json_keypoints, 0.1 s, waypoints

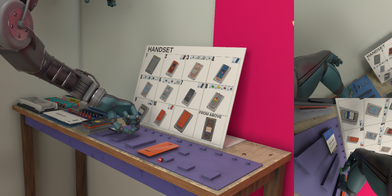R 240 -323 24, -3 -73 -68, 100 -7 3, 2, tips 17 34 107, 18 58 108, 6 44 67, -10 41 60. L 340 -21 446, 0 0 -100, -100 0 0, 96, tips 15 12 123, 21 -106 124, 4 -106 125, -13 -107 122. Base. Camera -343 -997 296, 68 71 -18, 73 -69 2
{"right": {"points": [244.4, -234.9, 105.4, 229.5, -322.0, 23.4, 251.4, -323.6, 24.1], "thumb": [17.4, 33.9, 106.5], "index": [18.3, 57.9, 107.9], "middle": [6.4, 44.0, 67.4], "ring": [-9.7, 41.3, 60.0]}, "left": {"points": [339.8, -20.8, 565.5, 281.7, -20.7, 445.5, 397.7, -20.7, 445.5], "thumb": [15.1, 12.0, 123.1], "index": [21.1, -105.7, 124.2], "middle": [4.0, -106.3, 125.3], "ring": [-12.5, -106.9, 121.6]}, "base": [0.0, 0.0, 0.000]}

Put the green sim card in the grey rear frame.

{"right": {"points": [234.7, -200.3, 116.0, 222.5, -287.0, 33.4, 242.5, -288.2, 34.1], "thumb": [17.7, 36.6, 105.1], "index": [19.1, 54.4, 106.2], "middle": [6.4, 44.1, 67.6], "ring": [-9.8, 41.3, 60.1]}, "left": {"points": [340.9, -20.9, 565.9, 282.9, -20.8, 445.9, 398.9, -20.7, 445.8]}, "base": [0.2, 0.0, 0.000]}
